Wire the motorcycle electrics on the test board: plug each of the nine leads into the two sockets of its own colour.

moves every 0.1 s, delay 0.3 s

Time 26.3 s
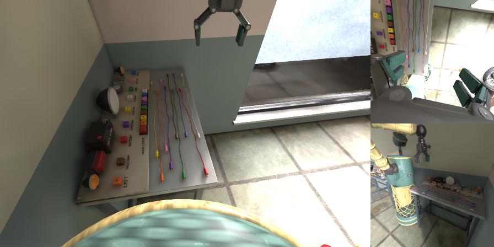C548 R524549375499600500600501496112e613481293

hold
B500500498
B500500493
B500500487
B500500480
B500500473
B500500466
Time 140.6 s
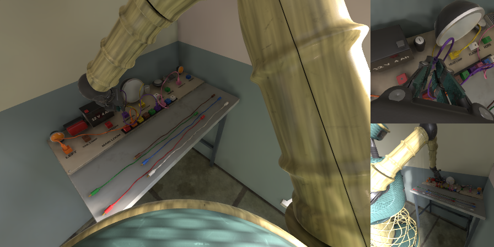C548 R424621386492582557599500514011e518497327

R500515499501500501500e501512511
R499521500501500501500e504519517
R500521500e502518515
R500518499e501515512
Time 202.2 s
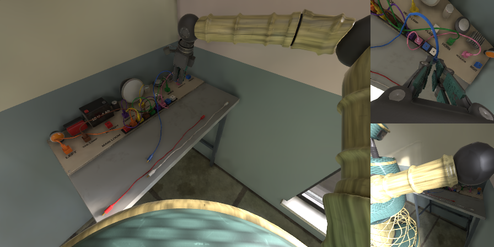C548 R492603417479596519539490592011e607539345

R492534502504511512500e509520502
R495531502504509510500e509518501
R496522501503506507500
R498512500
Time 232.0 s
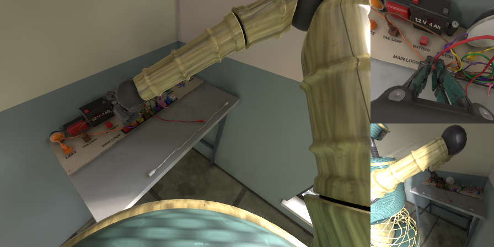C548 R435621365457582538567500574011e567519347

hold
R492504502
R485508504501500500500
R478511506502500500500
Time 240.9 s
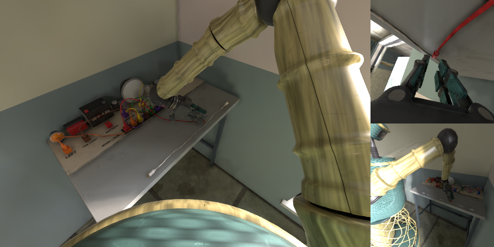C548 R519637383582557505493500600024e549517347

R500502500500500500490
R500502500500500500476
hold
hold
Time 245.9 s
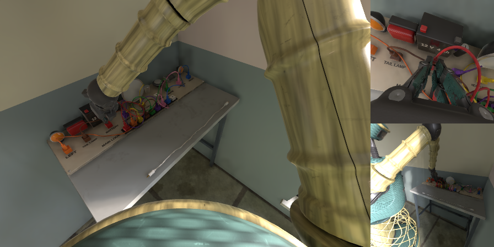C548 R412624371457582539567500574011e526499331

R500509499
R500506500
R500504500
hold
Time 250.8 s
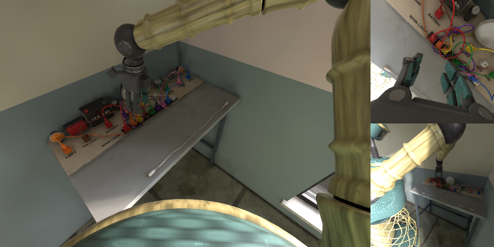C548 R453602367484599504527500596054e574508339

R546508524500486485500e505501499
R546508525501486485500e505500499
R546507525502486485500e505499498
R545507524503486485500e505497497
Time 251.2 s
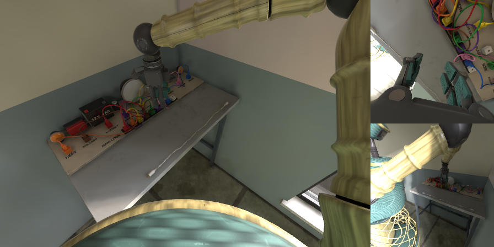C548 R476606379507600499504500600054e580512341

R545508523503487486500e505496496
R545508523504487486500e505496496
R545508523505486486500e506496496
R545508523506486486500e507495495
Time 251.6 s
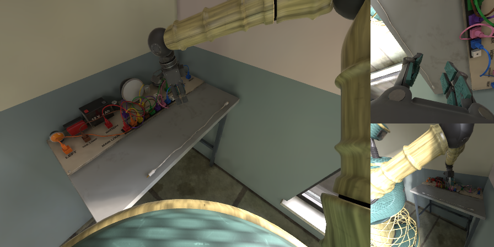C548 R497609390528596505482500598054e583512340

R545508522506486487500e509495494
R544509521507486487500e510496494
R544509521508486487500e511496493
R544509521508486488500e513497493
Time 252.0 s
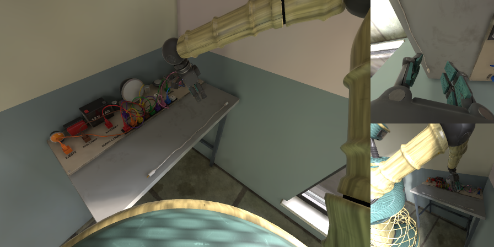C548 R517614399544588518463500593054e587511338

R543511520508486489500e514498494
R541513518509486489500e513500495
R535520515509487490500e510505499
R528525512509488491500e507509503
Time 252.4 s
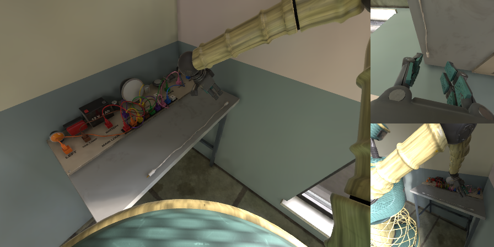C548 R536618409554576536444500583054e593510335

R520524509507490493500e504510506
R513518505505493496500
R506510502503497498500
R501503500501499499500
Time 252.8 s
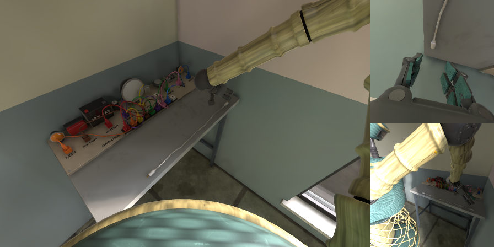C548 R552626415556562555430500571054e597512335

hold
hold
R501504499500500500470
R501509499
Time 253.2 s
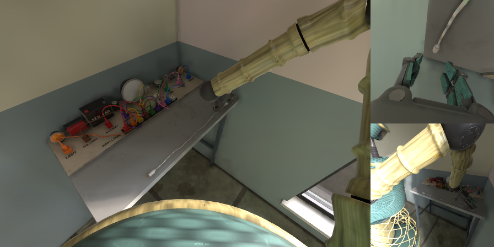C548 R556632417554558561425500567054e598515336

R501513500
R501513500e500510506
R500512499
R500509499
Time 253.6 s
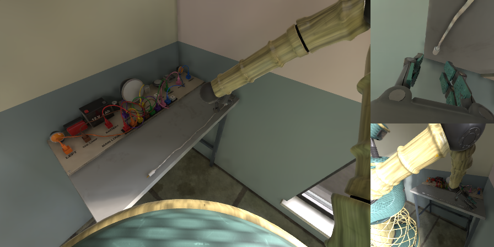C548 R556634416554558561425500567042e598515337

R499505500
R499502500
R500502500
R500502500500500500476
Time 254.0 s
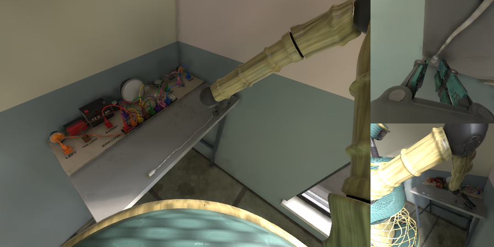C548 R556639416554558561425500567024e597519339

hold
hold
hold
hold
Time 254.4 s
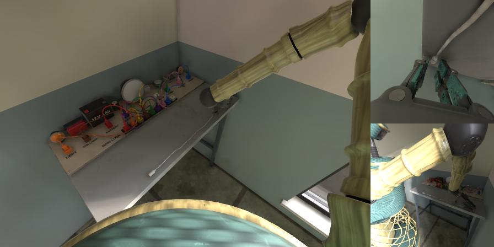C548 R556639417555557561425500567024e597519340

hold
R501494500499501502500
R500486501499504505500e511494492
R497476503499507509500e514493489
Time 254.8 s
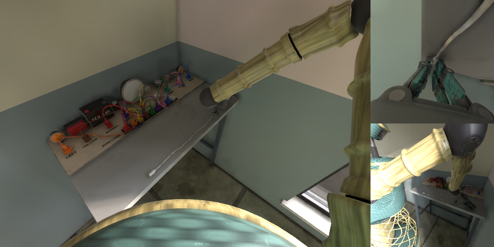C548 R556639417555557561425500567011e597519340

R493470505498509511500e514490487
R489467507497510513500e513490488
R486466508498511514500e512491489
R486466509499512515500e510494491
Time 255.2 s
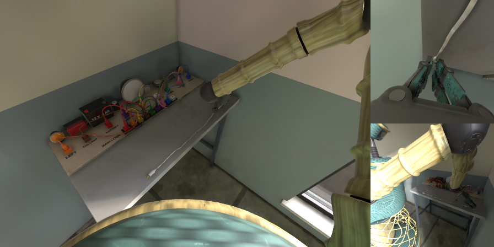C548 R556634417553562558430495571011e600517337

R485466509499512515500e509495492
R484466509498511515500e508496493
R483469508498511515500e506498495
R479477505499511515500e503501499
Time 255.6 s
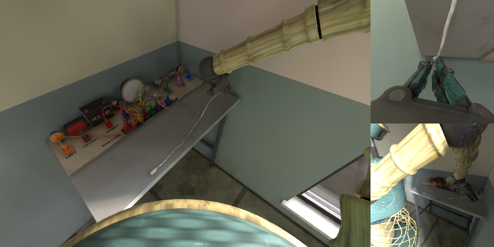C548 R551619420548574547445484582011e605513332

R474485502499511515500e500503503
R471493500499511515500e498506505
R469497499500511515500e497507506
R468500498500511515500e497508507
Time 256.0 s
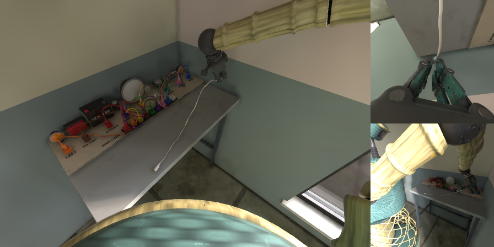C548 R543606424536585538464475590011e607512330

R468499497499511515500e497508507
R468499497499511515500e498508506
R468500497499511515500e499508506
R468500497499511516500e500509506
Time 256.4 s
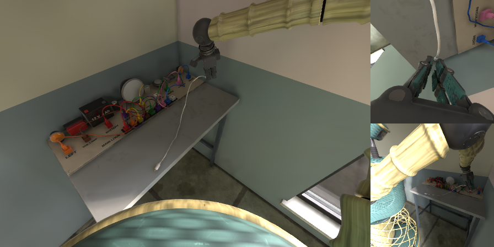C548 R529604423522592532487470595011e606515333

R469500497499511516500e501509505
R470500497500511515500e501509504
R469501497500511515500
R470501496499511516500
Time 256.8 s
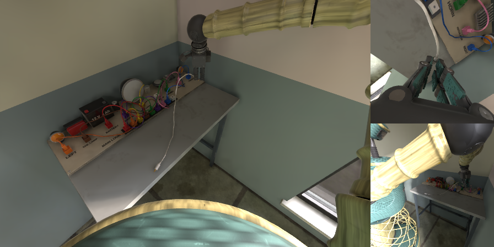C548 R515604422506596528510471595011e605518336

R471500496499511516500
R472501496500511515500e504510504
R474503496500511515500e504511504
R478510498500511516500
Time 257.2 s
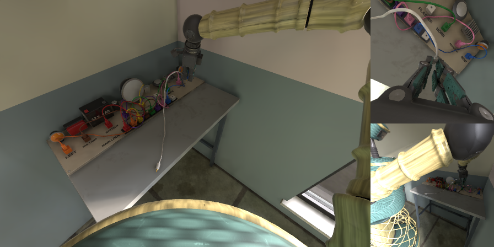C548 R503604421491596528529476593011e604521338

R482517500500510515500
R488527502501510515500
R493533504501510514500e509518505
R496529503501508511500e507517505
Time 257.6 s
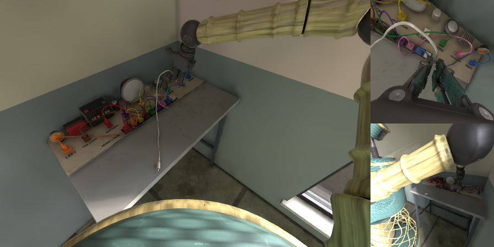C548 R490605420472591531552487585011e605525339

R497522502501506508500e505512503
R498512500
R500504500500501501500
hold
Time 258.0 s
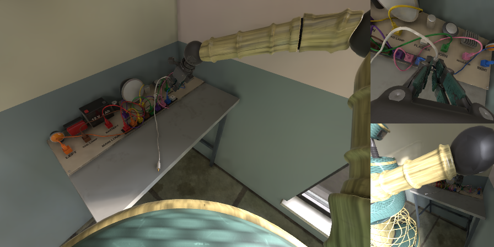C548 R486618421460584537565498576011e608532341

R500500500
hold
hold
hold
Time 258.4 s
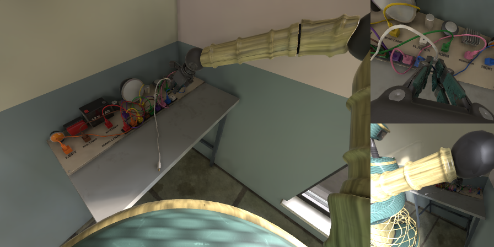C548 R486621421457582538567500574011e608534342

hold
hold
hold
R500507500501500500500
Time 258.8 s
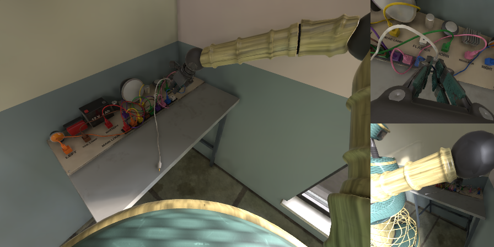C548 R486621421458582538567500574011e608534342

R500514500
R500519500501500501500
R500520500e499509504
R500517500e499509504
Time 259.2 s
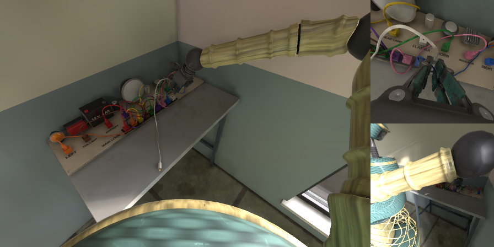C548 R486622422458582539567500574011e608534342

R499513500e499506503
R499509500e498502502
R499506500e498502502
R499504500e498502502
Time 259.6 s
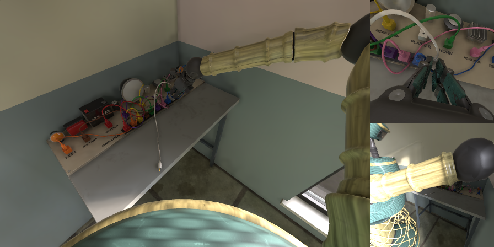C548 R486629422457581539567500574011e608537344

Re498501501
hold
hold
R500504500500501499500
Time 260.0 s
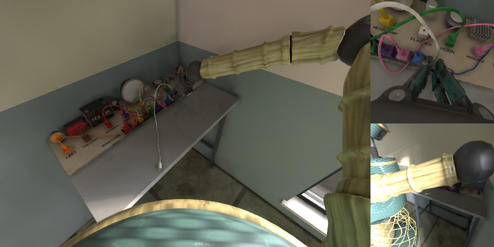C548 R486633422457581539567500574011e607538344

R500508500499501499500
R500510500499500498500
R500510500
R500509500
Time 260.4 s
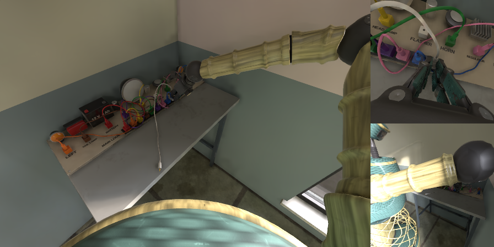C548 R486633422457581540567499574011e607538344

R500509500498500498500
hold
hold
R500504500499500499500e501504501
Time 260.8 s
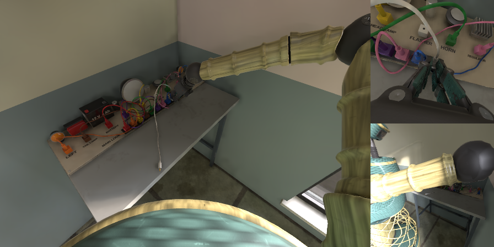C548 R486634422457581540567499574011e606538345

R500500500500500500500
R500499499
hold
hold
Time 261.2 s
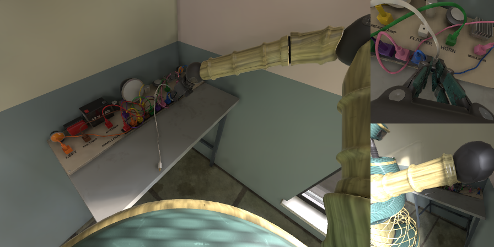C548 R486634422457581540567500574011e607539345

R500499500500500500512
hold
hold
hold
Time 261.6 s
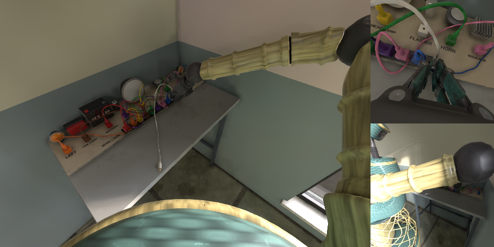C548 R486634421457581540568499574011e607539344

R501496497
R505489494
R511478489499500499500
R516468485497501498500e518483484
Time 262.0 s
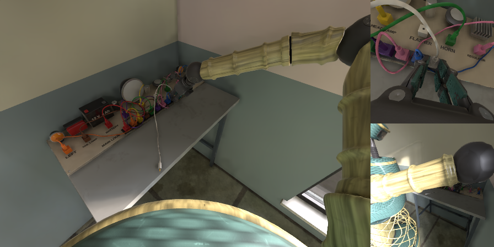C548 R486634422457581540568500574023e607539344

R519459481494503497500e519478480
R521456479492505495500e515475479
R521454479490505493500e511474480
R521453479489505492500e508474481
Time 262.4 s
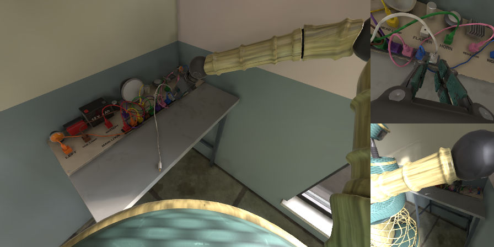C548 R490627418458582539568500574023e612533339

R519457477489506492500e503475483
R514466474488506491500e497477487
R505479470487506491531e488480493
R494494466485507490500e479482501
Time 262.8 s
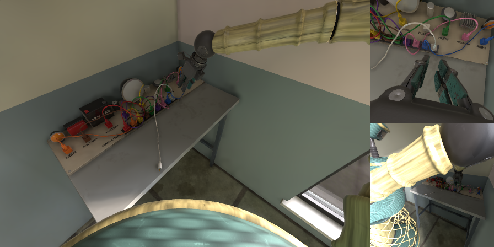C548 R500605408469590530574503568023e618522330

R488506462484508490500e472486507
R485511461484508490500e471490510
R484514460484507490500e470494512
R483515460483507491500e470497513
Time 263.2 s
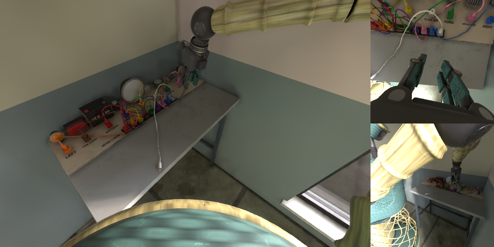C548 R503596395483597514580506559049e614513327

R483515460483507491500e471500513
R483514460483507491500e472503514
R484514461483508492500e473505515
R484515462483508492500e475508515
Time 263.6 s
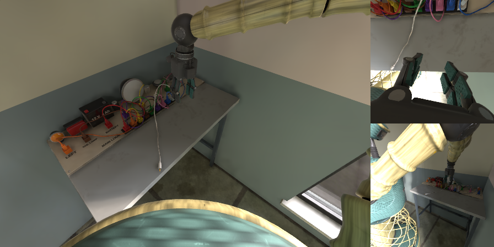C548 R496601377497600492587507548054e602509331

R484516462483507493500e476512516
R484516462482507493500e477515516
R484516462482508493500e479518517
R483517462482508493500e480520517
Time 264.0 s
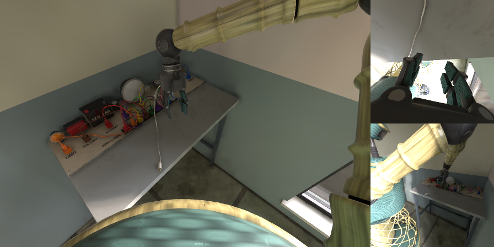C548 R489608360506594468593506536054e590511337

R484517464483508494500e482522517
R485518465483508494500e485526517
R487522467483508495500
R488528471485507496500
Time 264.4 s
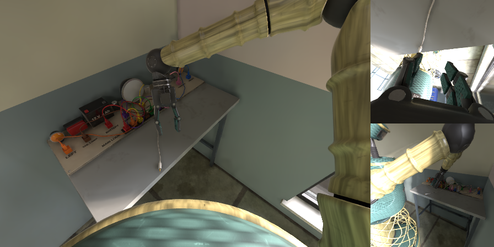C548 R482615344511582443597504525054e581518344

R490527477488506497500
R493523483491505497500e493527512
R496515490494503498500
hold
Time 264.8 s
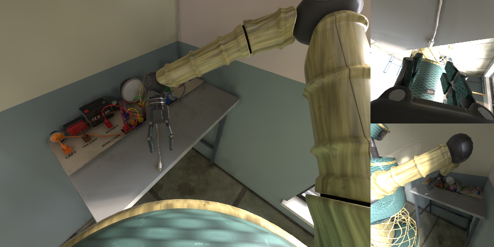C548 R476624330509565425599501513054e574529351

R499501499
hold
hold
R499504500500500500470
